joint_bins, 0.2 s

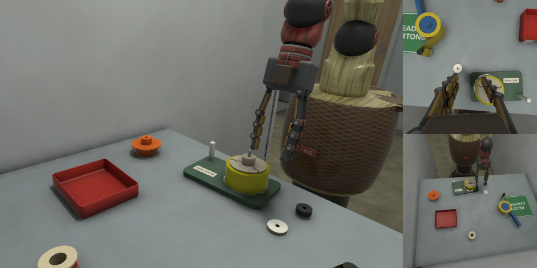R joints -9 10 31 101 1 24 -1, 599 92 161, 23 4 -97, 16 -99 0, 60. Torso joints 265. Base. Camera 1083 379 396, -64 -67 -37, -74 67 6

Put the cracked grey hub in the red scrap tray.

139 113 135 148 122 102 135 116 131 128 128 128
